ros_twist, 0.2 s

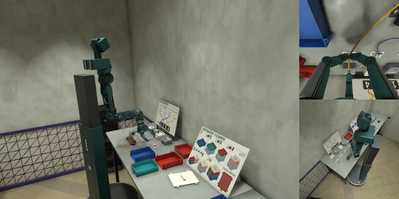R 243 -306 79, 31 -11 -94, 73 66 16, 42, tips 0 -10 153, 9 5 152, -58 33 152. Base. Camera -809 -1590 825, 64 74 -23, 75 -66 -6

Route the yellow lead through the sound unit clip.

twist: {linear: {x: -0.015, y: 0.015, z: -0.032}, angular: {x: 0.18, y: 0.50, z: -0.04}}
gripper: {position: 0.042}
thumb: {thumb_x: 0.000, thumb_y: 0.000, thumb_z: 0.000}
index: {index_x: 0.000, index_y: 0.000, index_z: 0.000}
middle: {middle_x: 0.000, middle_y: 0.000, middle_z: 0.000}
cmd_vel: {linear: {x: 0.000, y: 0.000}, angular: {z: 0.00}}
